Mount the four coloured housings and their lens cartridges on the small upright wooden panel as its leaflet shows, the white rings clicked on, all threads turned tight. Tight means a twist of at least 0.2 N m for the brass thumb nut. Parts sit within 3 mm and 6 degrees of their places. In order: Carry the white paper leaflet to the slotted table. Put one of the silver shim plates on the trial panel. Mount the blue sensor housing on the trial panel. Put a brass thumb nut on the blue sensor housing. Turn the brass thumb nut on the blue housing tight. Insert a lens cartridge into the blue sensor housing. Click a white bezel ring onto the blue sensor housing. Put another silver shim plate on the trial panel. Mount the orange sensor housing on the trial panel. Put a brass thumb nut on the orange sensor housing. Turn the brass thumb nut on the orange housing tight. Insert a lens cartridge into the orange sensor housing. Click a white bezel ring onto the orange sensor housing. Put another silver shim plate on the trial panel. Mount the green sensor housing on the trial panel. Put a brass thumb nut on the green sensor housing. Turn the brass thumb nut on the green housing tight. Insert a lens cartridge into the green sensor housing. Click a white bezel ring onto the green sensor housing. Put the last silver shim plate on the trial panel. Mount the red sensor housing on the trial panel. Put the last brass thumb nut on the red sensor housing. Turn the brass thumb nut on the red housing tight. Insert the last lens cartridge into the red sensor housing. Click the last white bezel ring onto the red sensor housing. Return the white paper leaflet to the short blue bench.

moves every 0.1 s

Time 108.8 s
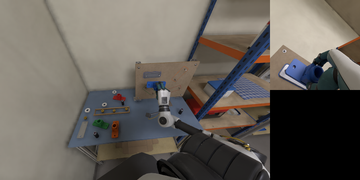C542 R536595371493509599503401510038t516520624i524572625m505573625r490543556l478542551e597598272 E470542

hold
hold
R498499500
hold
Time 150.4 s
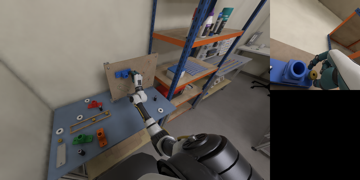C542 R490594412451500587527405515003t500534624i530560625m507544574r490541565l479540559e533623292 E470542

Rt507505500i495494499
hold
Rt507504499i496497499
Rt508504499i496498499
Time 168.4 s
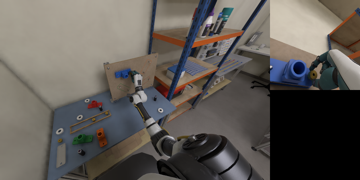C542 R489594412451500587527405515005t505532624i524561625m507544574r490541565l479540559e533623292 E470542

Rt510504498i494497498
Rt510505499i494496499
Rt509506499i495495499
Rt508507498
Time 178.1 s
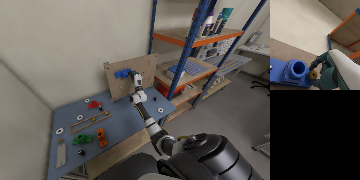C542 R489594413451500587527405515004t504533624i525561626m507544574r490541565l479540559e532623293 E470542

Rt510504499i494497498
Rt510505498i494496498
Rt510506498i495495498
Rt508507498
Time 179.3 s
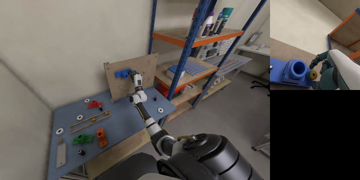C542 R489594413451500587527405515010t501529624i529565626m507544574r490541565l479540559e532623293 E470542

Rt502508499i499492499
Rt506509499i495492498
Rt507505500
Rt507504500
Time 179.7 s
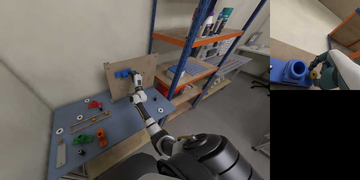C542 R489594413451500587527405515001t501535624i528558625m507544574r490541565l479540559e532623293 E470542

Ri497497499
Rt508503499i496497499
Rt509503499i494498499
Rt511503499i494497499
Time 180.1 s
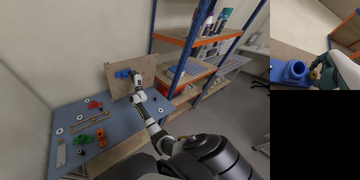C542 R489594413451500587527405515005t504532624i525561626m507544574r490541565l479540559e532623293 E470542

Rt511504498i494496498
Rt510506498i494495498
Rt508507498i495495498
Rt504500500i496501500
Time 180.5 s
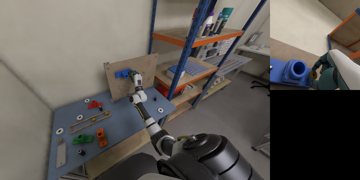C542 R489594413451500587527405515010t514529624i516564626m507544574r490541565l479540559e532623293 E470542

Rt502498500i498503500
Rt502496500i500505500
Rt498497500i502504500
R499498499t492499500i508501500
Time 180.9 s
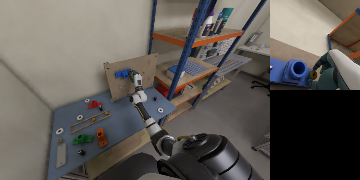C542 R489594413451500587527405515016t515526624i516569626m507544574r490541565l479540559e532623293 E470542

Rt487503500i513496500
Rt486507500i513493500
Rt492508500i508493500
Rt499508499i501493499
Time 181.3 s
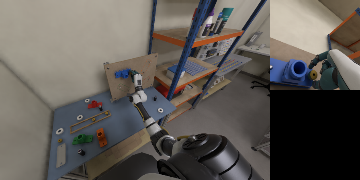C542 R489594413451500587527405515007t500531624i531563626m507544574r490541565l479540559e532623293 E470542

Rt504508499i496492498
Rt506508499i495492498
Rt506505500i496496499
Rt507504500
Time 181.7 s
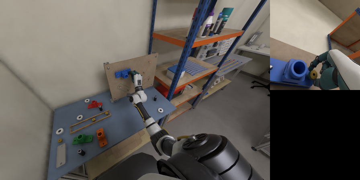C542 R489594413451500587527405515001t502535624i528558625m507544574r490541565l479540559e532623293 E470542

Rt508503500i496497499
Rt509503499i495498499
Rt510503499i494498499
Rt510504498i494497498
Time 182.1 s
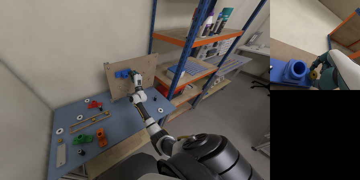C542 R489594413451500587527405515006t506531624i523562626m507544574r490541565l479540559e532623293 E470542

Rt510505498i494496498
Rt509507498i495495498
Rt507507498
Rt503499500i498502500
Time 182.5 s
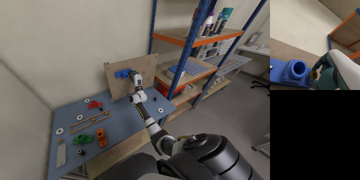C542 R489594413451500587527405515010t514529624i516564625m507544574r490541565l479540559e532623293 E470542

Rt501496500i499505500
Rt500496500i501505500
Rt495498500i506502500
Rt489502500i511498500
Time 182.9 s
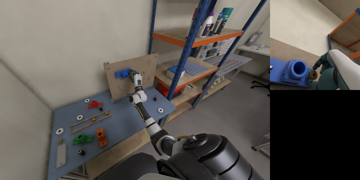C542 R489594413451500587527405515016t514525624i517569626m507544574r490541565l479540559e532623293 E470542

Rt485506500i513494500
Rt489508500i510493500
Rt496507500i504493500
Rt503508499i498492499
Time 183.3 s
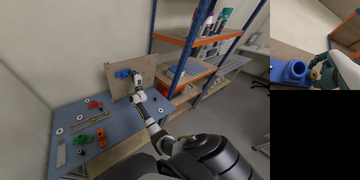C542 R489594413451500587527405515005t500533624i531562626m507544574r490541565l479540559e532623293 E470542

Rt506508499i495492498
Rt507505500
Ri496497499
Rt507503500
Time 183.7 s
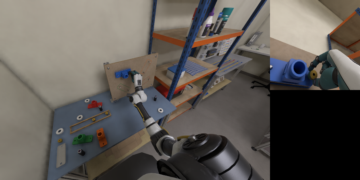C542 R489594413451500587527405515001t502534624i528558625m507544574r490541565l479540559e532623293 E470542

Rt508503499i495498499
Rt509503498i495498498
Rt510504498i494497498
Rt510505498i494496498
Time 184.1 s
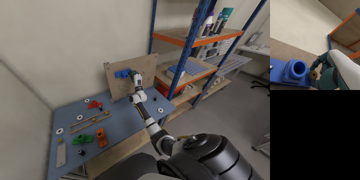C542 R489594413451500587527405515007t507531624i522562625m507544574r490541565l479540559e532623293 E470542

Rt510506499i495495499
Ri496495499
Rt505500500i497501500
Rt502497500i498504500
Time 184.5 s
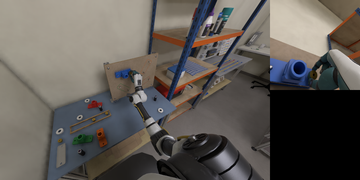C542 R489594413451500587527405515010t514529625i516565626m507544574r490541565l479540559e532623293 E470542

Rt501496500i499505500
Rt497497500i503503500
Rt491500500i509500500
Rt486504500i513496500
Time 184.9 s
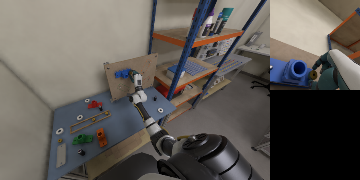C542 R489594413451500587527405515016t512525625i519569626m507544574r490541565l479540559e532623293 E470542

Rt487507500i513493500
Rt493508499i507493499
Rt500508499i500492499
Rt505508499i495492498
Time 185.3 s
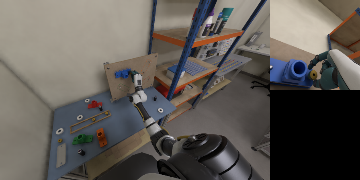C542 R489594413451500587527405515003t500534624i531560625m507544574r490541565l479540559e532623293 E470542

Rt506507499i495493498
Rt507504500i497496499
Ri497497499
Rt508503500i496498499
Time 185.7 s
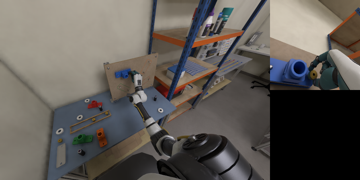C542 R489594413451500587527405515002t502534624i527558625m507544574r490541565l479540559e532623293 E470542

Rt509503499i495498499
Rt510503499i494498499
Rt511504498i494497498
Rt510505498i494496498
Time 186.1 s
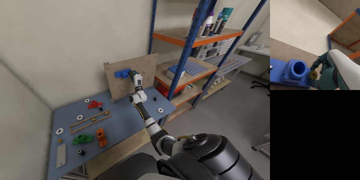C542 R489594413451500587527405515008t508530624i521563626m507544574r490541565l479540559e532623293 E470542

Rt509506498i495495498
hold
Rt503498500i498503500
Rt502496500i499505500
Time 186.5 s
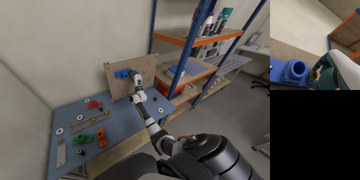C542 R489594413451500587527405515011t515529624i515565625m507544574r490541565l479540559e532623293 E470542

Rt499496500i501505500
Rt494498500i507502500
Rt488502500i512498500
Rt486506500i514494500
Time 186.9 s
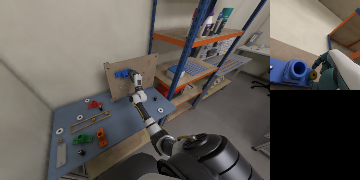C542 R489594413451500587527405515015t509526624i522568625m507544574r490541565l479540559e532623293 E470542

Rt490508500i509493500
Rt497508500i502492500
Rt504509499i497492499
Rt506508499i495492498
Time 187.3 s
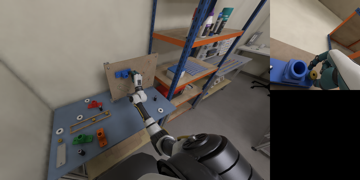C542 R489594413451500587527405515002t501534624i529559625m507544574r490541565l479540559e532623293 E470542

Rt507505500i496495499
Ri497497499
Rt507503500i496497499
Rt508503499i495498499
